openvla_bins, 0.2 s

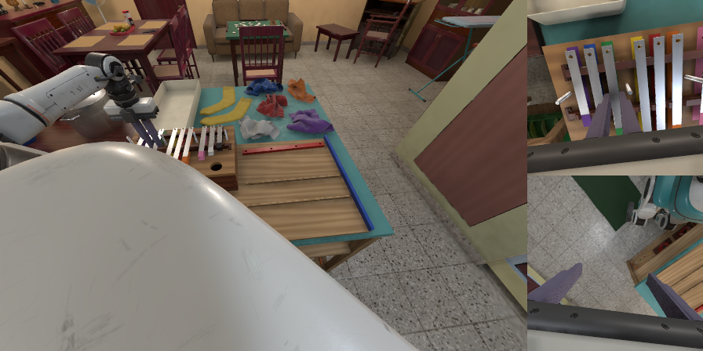R 393 146 0, 0 62 78, -74 -52 41, 128. L -405 -119 656, 0 62 79, 99 -9 7, 17. Base. Head 42 52. Camera 587, 0 -62 -78

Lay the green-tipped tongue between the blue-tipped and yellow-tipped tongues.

128 128 128 128 128 128 255 128 128 128 128 128 128 63 128 128 128 128 128
